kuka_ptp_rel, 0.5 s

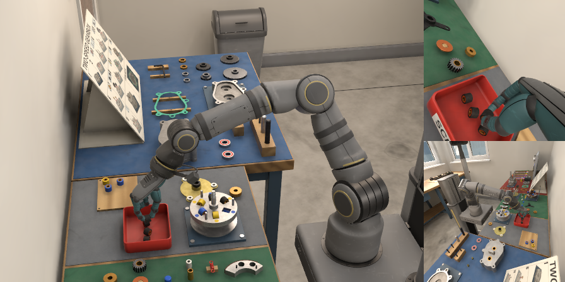R joints 67 36 69 96 -28 37 -10, 554 -65 53, -1 1 -100, 96 27 -1, 3, tips 13 29 104, 13 51 105, 5 38 53. Torso joints 442. Base. Camera 547 993 979, -12 -82 -56, -99 15 -1

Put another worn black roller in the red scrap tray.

PTP_REL {A1 -1.62, A2 0.65, A3 -2.39, A4 0.91, A5 -0.99, A6 -2.43, A7 1.02}
GRIP(0.0)
